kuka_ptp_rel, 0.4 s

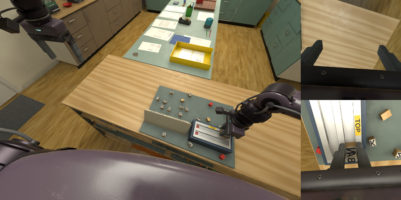R joints 105 71 -123 121 -72 -5 -122, 374 -306 108, 0 0 -100, 98 -18 0, 21. L joints -10 140 13 100 -76 47 117, 434 398 396, 0 0 -100, 0 100 0, 110. Torso joints 824. Base. Camera 126 14 663, 55 10 -83, 19 -98 0

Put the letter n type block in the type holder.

R: PTP_REL {A1 -0.58, A2 -0.27, A3 -0.18, A4 -0.08, A5 0.62, A6 -0.77, A7 0.37}
R: GRIP(11.7)
L: PTP_REL {A1 -0.19, A2 0.06, A3 0.02, A4 -0.16, A5 0.06, A6 0.03, A7 -0.03}
